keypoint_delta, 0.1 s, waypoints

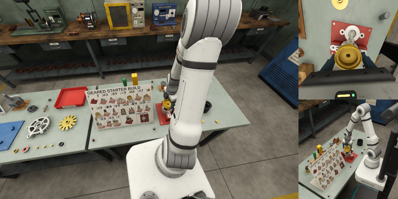R 138 641 454, 0 100 0, 40 0 -92, 79. Base. Head -15 53. Camera 782, 0 80 60, 100 0 0

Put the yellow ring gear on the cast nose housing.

R500504497503501492497501510 B500500500 E500500
